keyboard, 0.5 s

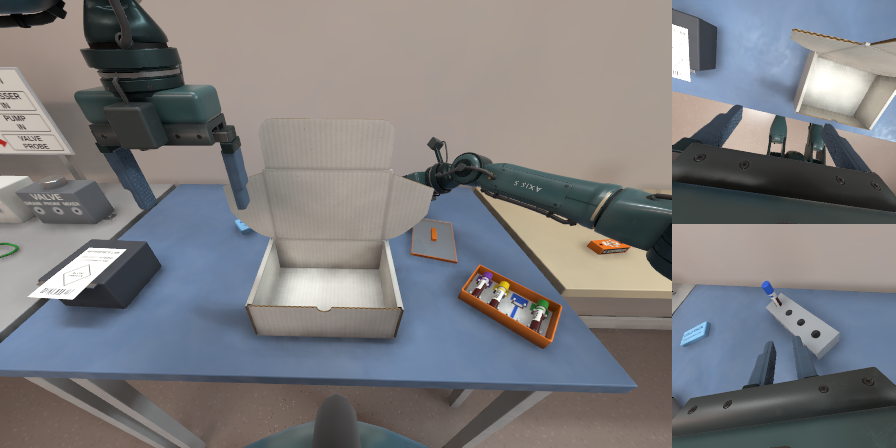R 153 327 575, -57 57 59, 80 22 56, 24. L -178 157 261, 0 100 0, 100 0 0, 110. Base. Head 0 37. Camera 1251, 0 60 80, 100 0 0

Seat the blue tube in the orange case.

R> a62 f19 w74 i14 q6 l2
